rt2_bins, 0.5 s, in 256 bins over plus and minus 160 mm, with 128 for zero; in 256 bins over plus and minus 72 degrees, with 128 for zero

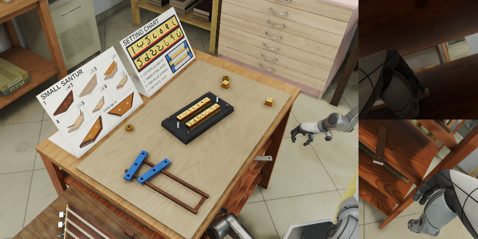R 393 -430 506, 9 1 -100, 99 8 9, 41, tips 14 23 134, 26 79 135, 7 80 135, -11 43 71. L 704 192 476, 66 -34 -67, -74 -11 -67, 0, tips 22 -48 87, 19 -52 135, 7 -47 81, -11 -43 72. Base. Camera 222 919 1843, 41 -59 -70, -82 -57 0

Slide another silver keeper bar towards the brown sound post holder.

0 128 128 128 128 128 128 155 128 128 128 128 128 128 128 128 128 128 128 128 123 115 127 129 128 124 255 128 128 128 128 129 128 128 128 128 128 128 128 128 128 128
